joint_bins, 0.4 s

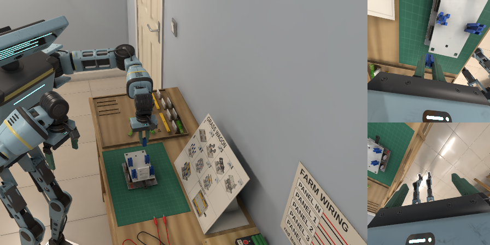R joints 113 38 -67 100 -80 115 -115, 458 -196 330, 0 0 -100, 0 -100 0, 110. L joints 115 40 -106 91 95 -79 3, 527 230 119, 0 0 -100, -73 -68 0, 17. Torso joints 473. Base. Camera 1217 -944 1220, -32 74 -59, 91 42 5

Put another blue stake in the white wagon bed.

127 128 128 128 127 127 127 255 123 120 128 123 126 131 132 0 129 128 128 128
